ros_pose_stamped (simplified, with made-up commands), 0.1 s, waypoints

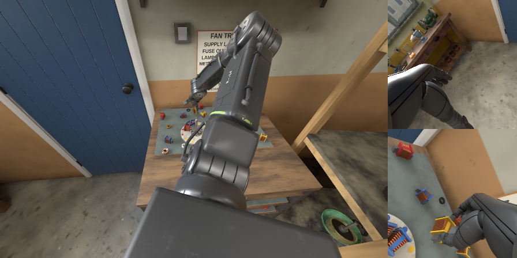R 231 -718 962, -20 -16 -97, 64 -77 0, 14, tips 13 21 104, 13 58 105, 6 37 53, -8 35 47, -18 34 43. L 504 262 1067, 0 0 -100, -100 0 0, 81, tips 13 10 103, 18 -89 104, 3 -90 105, -11 -90 102, -24 -88 86. Base. Head -75 43. Camera 73 -82 1406, 19 -71 -68, -97 -26 0
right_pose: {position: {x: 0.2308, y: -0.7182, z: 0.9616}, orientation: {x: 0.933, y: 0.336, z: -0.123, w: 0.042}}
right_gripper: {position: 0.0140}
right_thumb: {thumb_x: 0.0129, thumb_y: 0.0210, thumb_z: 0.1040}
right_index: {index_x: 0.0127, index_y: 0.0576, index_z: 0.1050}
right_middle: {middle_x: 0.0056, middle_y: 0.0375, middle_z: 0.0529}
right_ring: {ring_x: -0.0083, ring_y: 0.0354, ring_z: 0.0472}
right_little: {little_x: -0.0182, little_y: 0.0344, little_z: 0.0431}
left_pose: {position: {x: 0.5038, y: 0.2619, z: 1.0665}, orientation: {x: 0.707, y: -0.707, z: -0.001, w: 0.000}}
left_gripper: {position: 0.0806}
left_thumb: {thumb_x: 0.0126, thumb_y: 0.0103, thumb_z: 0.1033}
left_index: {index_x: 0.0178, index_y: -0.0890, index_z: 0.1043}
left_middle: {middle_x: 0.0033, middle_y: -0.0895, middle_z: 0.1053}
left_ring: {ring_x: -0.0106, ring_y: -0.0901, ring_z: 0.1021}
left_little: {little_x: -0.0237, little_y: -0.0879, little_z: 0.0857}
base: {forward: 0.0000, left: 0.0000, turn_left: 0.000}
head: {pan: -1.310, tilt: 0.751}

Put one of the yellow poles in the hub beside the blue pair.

right_pose: {position: {x: 0.2235, y: -0.7050, z: 0.9684}, orientation: {x: 0.955, y: 0.265, z: -0.126, w: 0.032}}
right_gripper: {position: 0.0000}
right_thumb: {thumb_x: 0.0128, thumb_y: 0.0291, thumb_z: 0.1025}
right_index: {index_x: 0.0135, index_y: 0.0501, index_z: 0.1034}
right_middle: {middle_x: 0.0056, middle_y: 0.0370, middle_z: 0.0532}
right_ring: {ring_x: -0.0084, ring_y: 0.0351, ring_z: 0.0478}
right_little: {little_x: -0.0174, little_y: 0.0331, little_z: 0.0443}
left_pose: {position: {x: 0.5036, y: 0.2621, z: 1.0665}, orientation: {x: 0.707, y: -0.707, z: 0.000, w: 0.000}}
base: {forward: 0.0000, left: 0.0002, turn_left: 0.001}
head: {pan: -1.294, tilt: 0.751}
